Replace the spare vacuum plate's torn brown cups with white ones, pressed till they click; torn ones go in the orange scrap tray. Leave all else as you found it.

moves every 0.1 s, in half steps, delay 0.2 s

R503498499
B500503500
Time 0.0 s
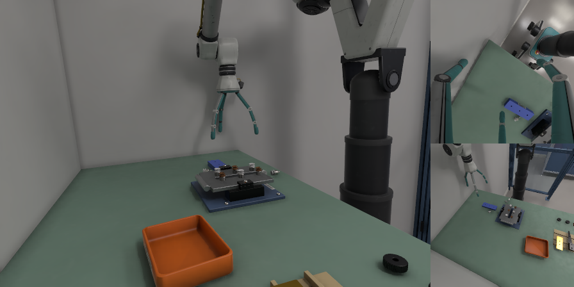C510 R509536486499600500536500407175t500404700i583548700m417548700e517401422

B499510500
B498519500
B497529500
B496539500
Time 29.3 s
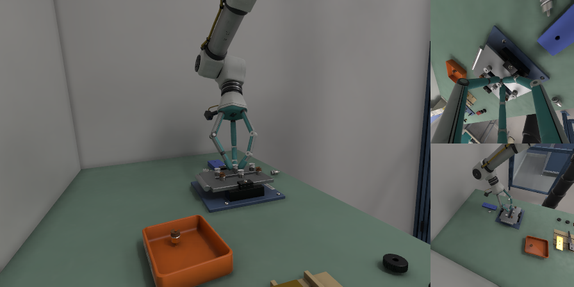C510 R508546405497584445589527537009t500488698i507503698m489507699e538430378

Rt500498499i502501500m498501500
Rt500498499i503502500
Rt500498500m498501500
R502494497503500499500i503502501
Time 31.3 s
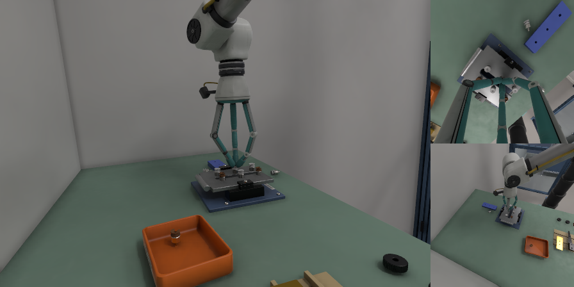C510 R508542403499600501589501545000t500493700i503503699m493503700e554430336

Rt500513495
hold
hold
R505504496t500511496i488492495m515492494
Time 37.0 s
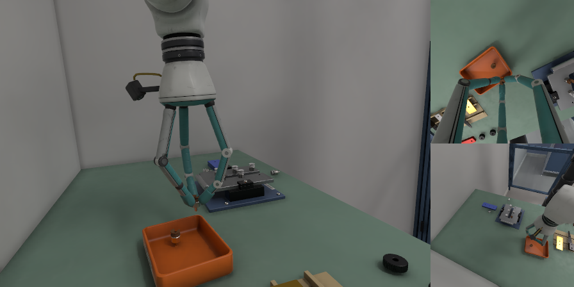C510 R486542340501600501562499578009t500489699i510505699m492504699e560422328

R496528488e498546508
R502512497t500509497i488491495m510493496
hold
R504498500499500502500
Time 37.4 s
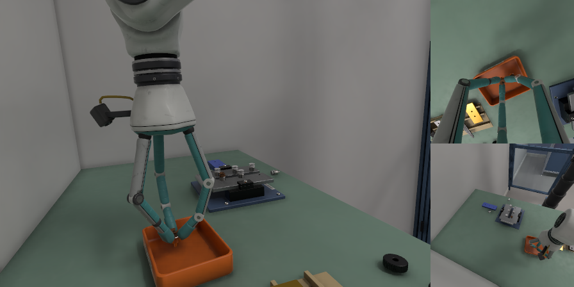C510 R482548334501600501555499584009t500489699i510506699m492504699e560431329

hold
hold
Rt500507498i491494496m508495497
Rt500502499i497498499m503498499
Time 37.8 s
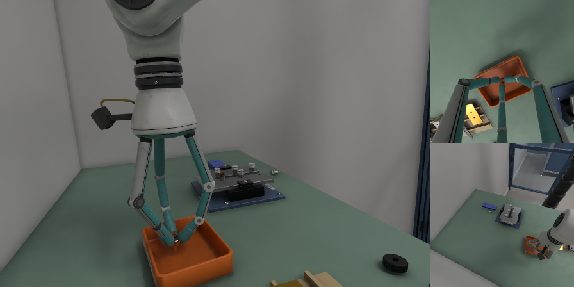C510 R482549334500600500555500584009t500489699i510505699m492504699e560430329

Rt500499500i501500500m499500500
Rt500499500i501501500m499501500
Rt500499500i501501500m498501500
Rt500498500i502501500m498501500
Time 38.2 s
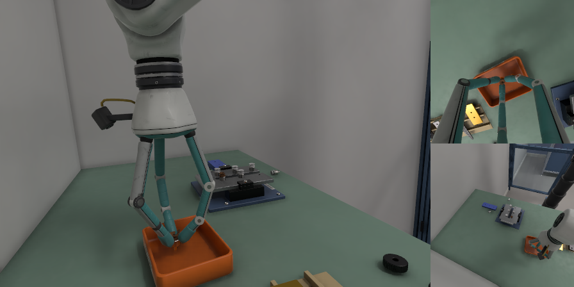C510 R482549334500600500555500584012t500487699i512506700m491505699e560430329

Rt500496500i503501500m497501500
Rt500497500m496502500
Ri501501500m497502500
hold
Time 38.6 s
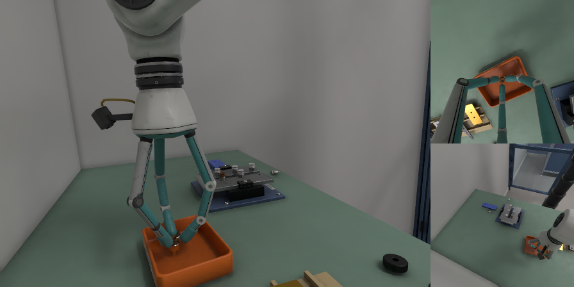C510 R482549334500600500555500584018t500484699i514507700m488506699e560430329

R503494499t500497500i502502500m497502500
R505476503500504500500
R510454511500510500500
R526438542500522500500e504430493
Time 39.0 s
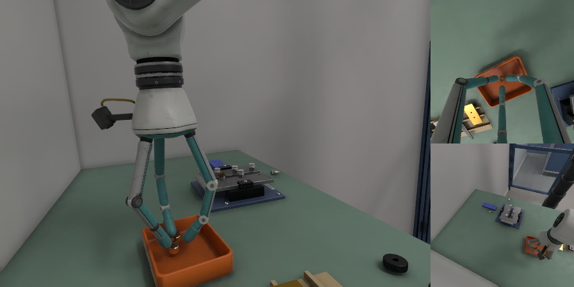C510 R482548334500600500555500584023t500482699i516509700m484509699e560430329

R547438576500530500500e503406499
R565448608500534500500e501402505
R574464625501532498500e500420512
R578476632501528498500e494440517
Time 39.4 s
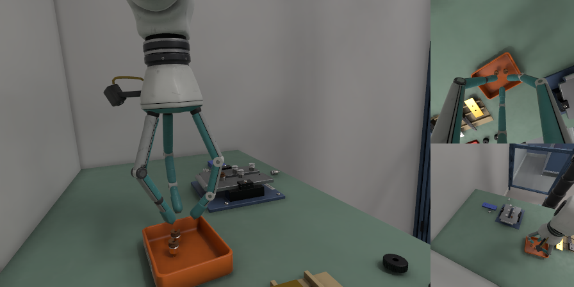C510 R486539342499600500565501576026t500480699i517510700m483509699e562415327

R578484632501526498500e487452525
R580490633501524498500e478458536
R580494633501522498500e474460543
R579500635501522498500e465470554
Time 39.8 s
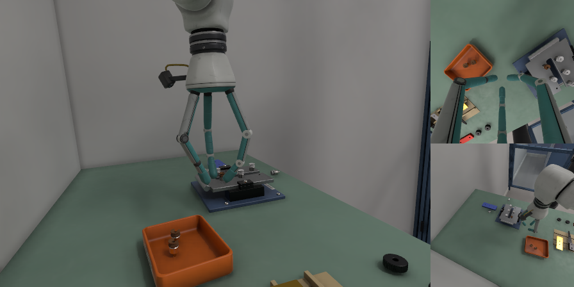C510 R500535365499600500577501563026t500480699i517510700m483509699e560404331

R577504634503522499500e459476564
R577508634501524498500e458494561
R578512632501524498500e460522550
R578520632500524500500e457542551
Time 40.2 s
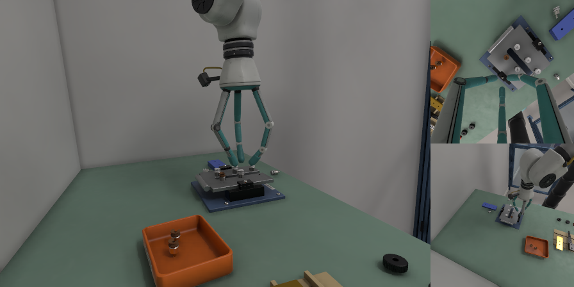C510 R514536388500600500585500552026t500480699i517510700m483509699e554398342

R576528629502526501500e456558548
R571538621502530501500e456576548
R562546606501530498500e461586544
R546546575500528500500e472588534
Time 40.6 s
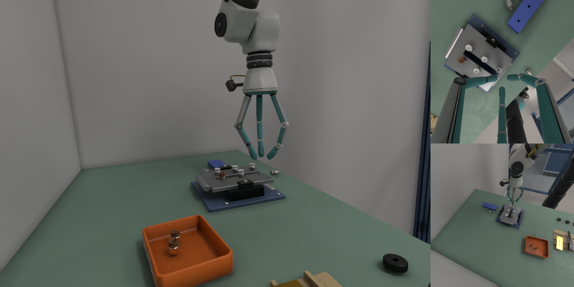C510 R528540411500600500592500538026t500480699i517510700m483509699e547406350

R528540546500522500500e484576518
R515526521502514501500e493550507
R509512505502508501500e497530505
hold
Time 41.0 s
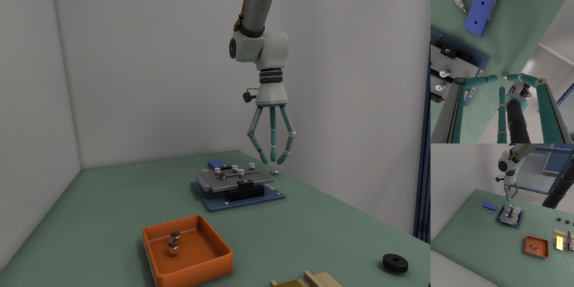C510 R536548424500600500597500523026t500480699i517510700m483509699e544419354

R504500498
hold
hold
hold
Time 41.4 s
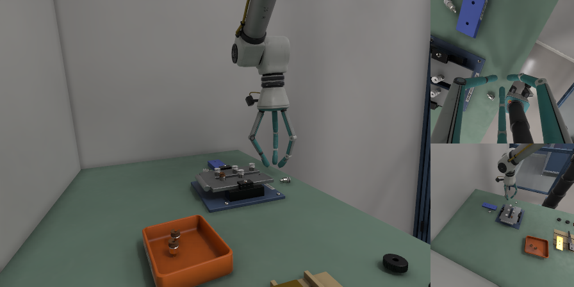C510 R536549424500600500598500521026t500480699i517510700m483509699e544420354

R499488497496484507500t500499501i501501500m499501500
R495476492491468515500
R485458482485454524500t500499500
R476444471483446527500
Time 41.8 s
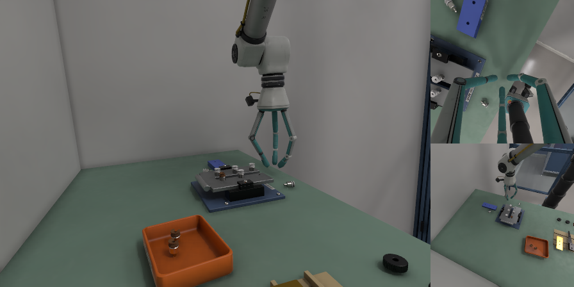C510 R535549424498600499597502526028t500480700i517510700m483510699e544418355

R465434462482442529500
R461432457482440529500
R462440458481442531500
R467452466482444529500
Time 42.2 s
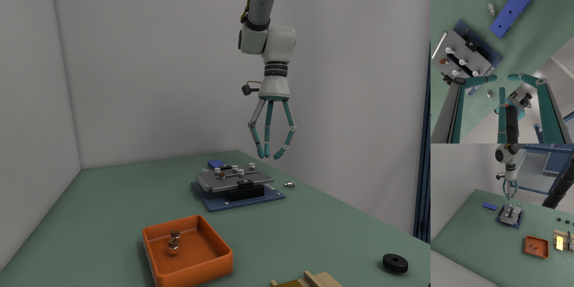C510 R529539418484598487582520554029t500479699i518511700m482510700e543409359

R479472478484452526500
R487488487489458522500
R496498495500464523500e487508537
R499504502508466529500
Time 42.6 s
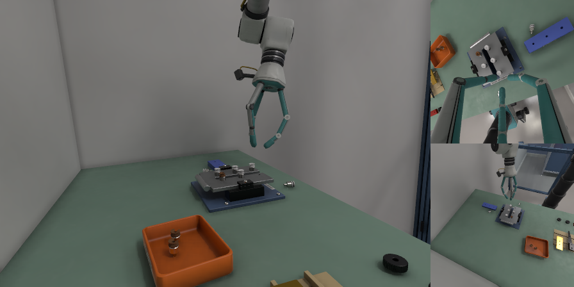C510 R523532412475593472556538574029t500479699i518511700m482510700e542405365

R502508508519464535500
R503514514524460538500
R503520518530458539500
R509526520533458539500
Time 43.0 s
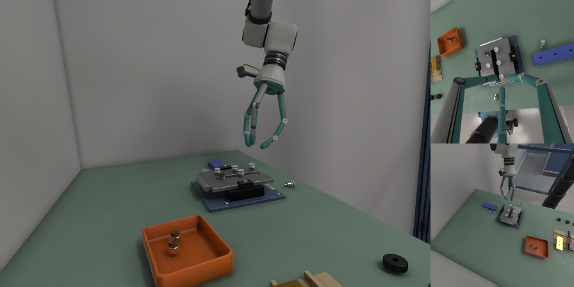C510 R522533412466589471532540586029t500479699i518511700m482510700e541408367

R522532514534460540500
R537534509534460540500
R555536498535462538500
R571538492538462537500
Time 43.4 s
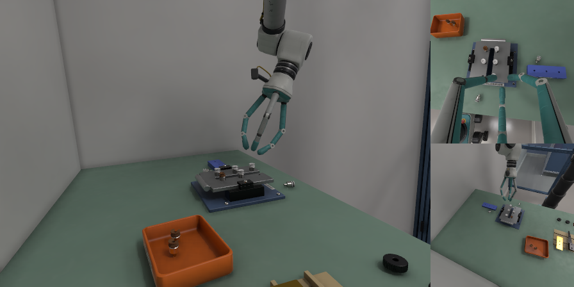C510 R522538416452585478501526597029t500479699i518511700m482510700e540419365

R584538481541464537500
R590536475542464535500
R584534474543464533500
R573530477544466532500
